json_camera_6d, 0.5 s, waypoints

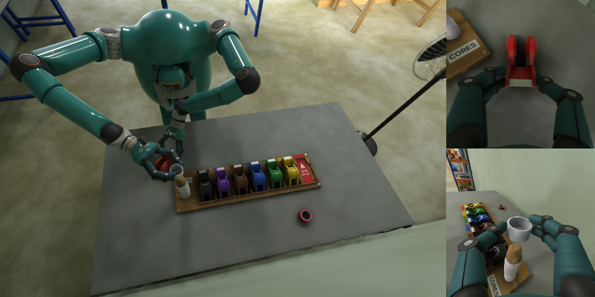R -159 70 665, 87 49 -1, -38 66 -64, 36, tips 0 -31 145, 12 21 146, -12 25 146. L -253 30 943, -34 88 33, -88 -43 22, 38, tips 0 28 145, 12 -27 146, -12 -27 146. Base. Camera 879, 3 -50 -87
{"right": {"position": [-0.159, 0.070, 0.665], "rotation": [0.309, -0.564, -0.766, -0.385, 0.662, -0.643], "gripper": 0.036, "thumb": [0.000, -0.031, 0.145], "index": [0.012, 0.021, 0.146], "middle": [-0.012, 0.025, 0.146]}, "left": {"position": [-0.253, 0.030, 0.943], "rotation": [-0.337, 0.214, -0.917, -0.876, -0.428, 0.222], "gripper": 0.038, "thumb": [0.000, 0.028, 0.145], "index": [0.012, -0.027, 0.146], "middle": [-0.012, -0.027, 0.146]}, "base": [0.000, 0.000, 0.000]}

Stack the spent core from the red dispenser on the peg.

{"right": {"position": [-0.162, 0.094, 0.706], "rotation": [0.310, -0.563, -0.766, -0.385, 0.663, -0.642], "gripper": 0.021, "thumb": [0.000, -0.027, 0.145], "index": [0.012, 0.021, 0.146], "middle": [-0.012, 0.021, 0.145]}, "left": {"position": [-0.253, 0.030, 0.945], "rotation": [-0.334, 0.222, -0.916, -0.878, -0.427, 0.217], "gripper": 0.024, "thumb": [0.000, 0.004, 0.137], "index": [0.012, -0.008, 0.140], "middle": [-0.012, -0.007, 0.140]}, "base": [0.000, 0.000, 0.000]}
